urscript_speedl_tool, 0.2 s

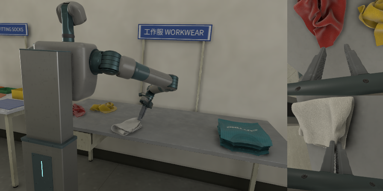R -6 513 1448, -34 83 -44, 51 56 65, 5. L -513 403 1673, 0 100 0, 78 0 62, 46. Base. Camera 1375, 1 22 98, 100 -5 0

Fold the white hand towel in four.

speedl(in_tool([-0.001, 0.005, 0.002, 0.04, -0.01, -0.04]), a=5) # right
rq_move(255) # right
speedl(in_tool([0.000, 0.000, 0.000, 0.00, 0.00, 0.00]), a=5) # left
rq_move(163) # left
set_base([0.000, 0.000, 0.00])
